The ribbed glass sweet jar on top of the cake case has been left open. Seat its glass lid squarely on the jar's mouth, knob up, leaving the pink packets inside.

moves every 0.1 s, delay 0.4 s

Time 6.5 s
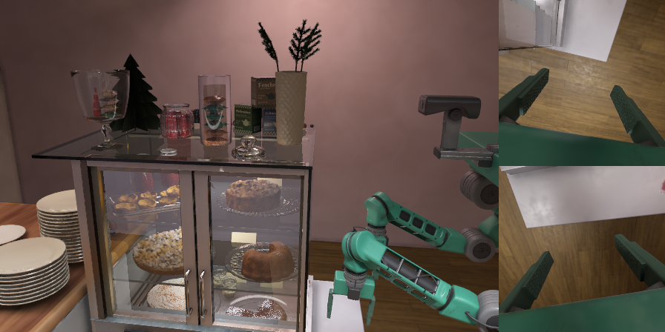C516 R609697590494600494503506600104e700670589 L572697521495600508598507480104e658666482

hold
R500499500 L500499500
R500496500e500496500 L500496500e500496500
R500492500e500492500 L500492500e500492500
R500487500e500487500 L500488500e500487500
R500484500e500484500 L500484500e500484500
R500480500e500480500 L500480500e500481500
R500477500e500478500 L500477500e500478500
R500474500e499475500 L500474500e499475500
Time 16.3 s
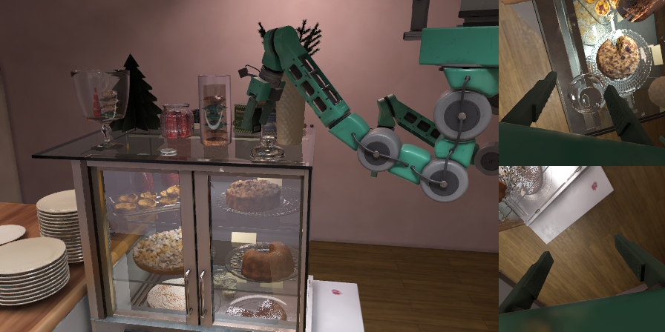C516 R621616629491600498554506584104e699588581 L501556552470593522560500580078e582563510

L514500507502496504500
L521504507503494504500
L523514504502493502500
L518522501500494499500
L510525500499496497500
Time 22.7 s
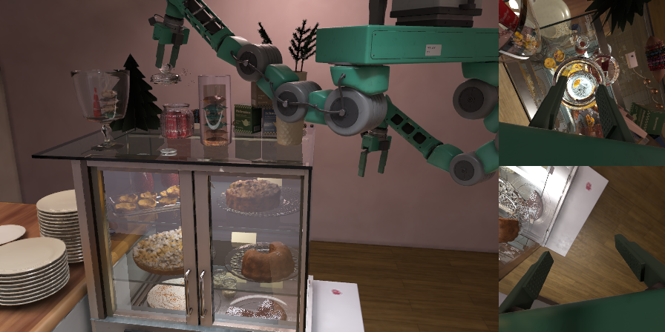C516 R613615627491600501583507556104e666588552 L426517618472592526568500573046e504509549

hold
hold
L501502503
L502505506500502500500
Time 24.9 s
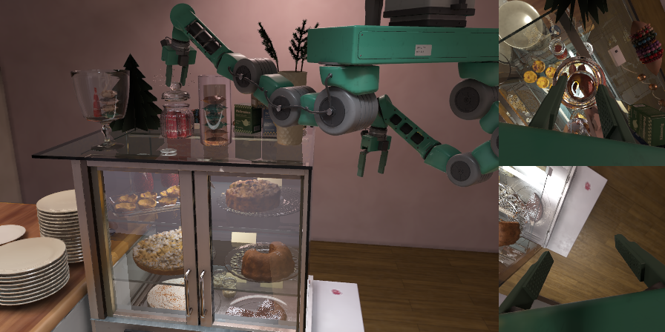C516 R613616627491600502584506554104e664588551 L431534638478592531582500558046e503519557

L501506499
L500504499
L500505500
L500505500
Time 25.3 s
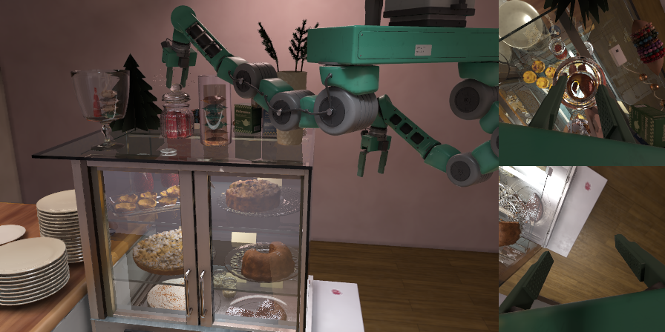C516 R613616627491600502584506554104e664588551 L431536637477592532582500558046e503522557

L500505500
L500504500
L500506500
L500508500
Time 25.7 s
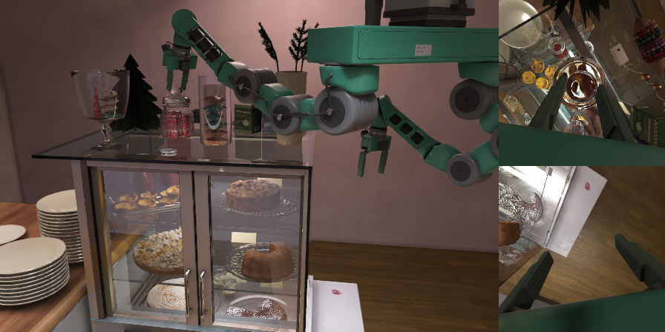C516 R613616626491600502584506554104e664588551 L431539637477592532582500558046e503526557

L500500500
hold
hold
hold
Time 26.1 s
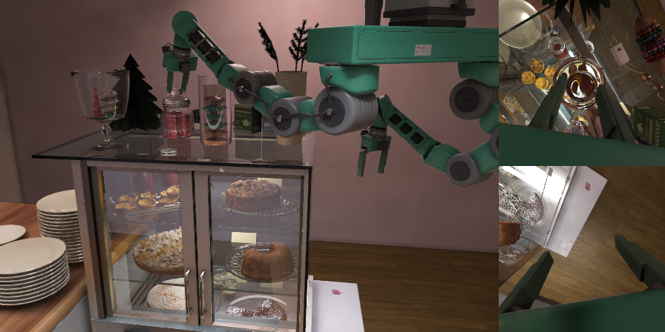C516 R613616627491600502584506554104e664588551 L431540637477592532582500558046e503528557

hold
hold
L500499500500500500513
L500500500
hold
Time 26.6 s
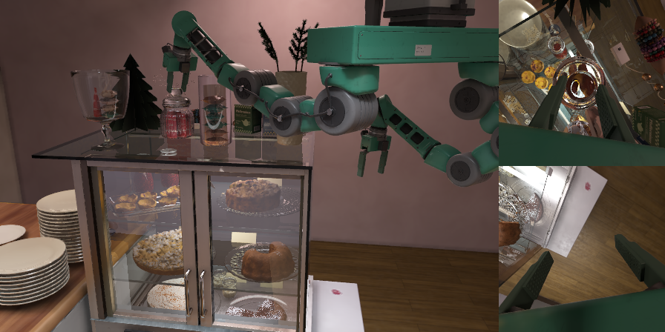C516 R613616627491600502584506554104e664588551 L431540637478592532582500558046e503527557

hold
hold
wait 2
L500498499
L502493497
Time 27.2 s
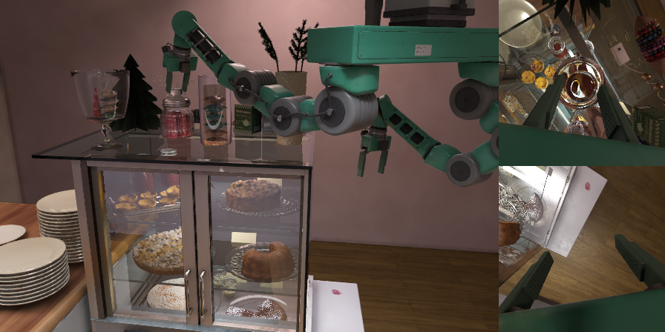C516 R613616627491600502584506554104e664588551 L431540637478592532582500558057e503527557

L504486492
L507479486500500500521
L510473478
L513470471
L514472468
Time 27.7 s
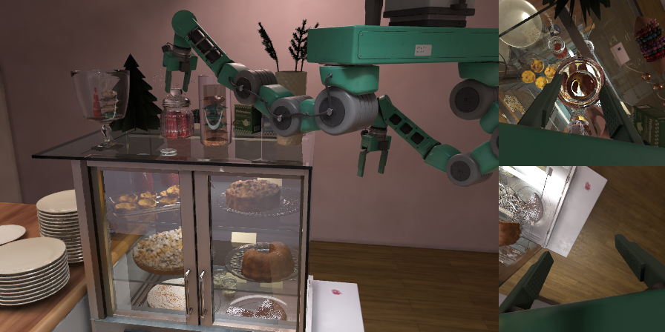C516 R613616627491600502584506554104e664588551 L432539637478592532582500558059e503527557

L513478471
L510484477
L507490484
L503495491
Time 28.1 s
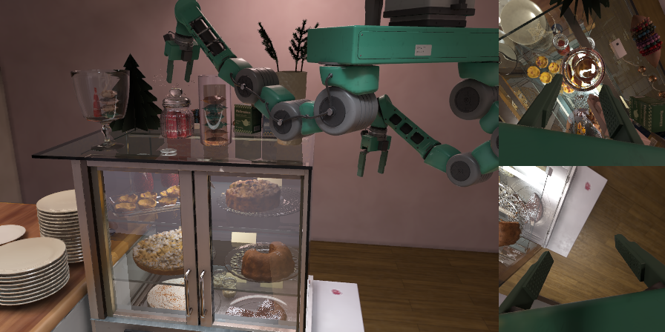C516 R613616627491600502584506554104e664588551 L435528628477592532581500558060e504525554

hold
hold
L501500500
L501500500
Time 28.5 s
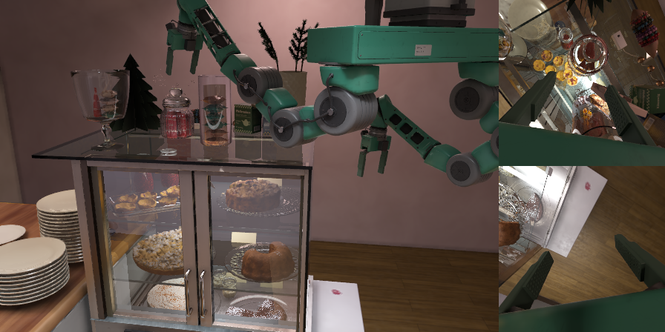C516 R613616627491600502584506554104e664588551 L439522619477592532582500558080e506525549

hold
hold
hold
hold
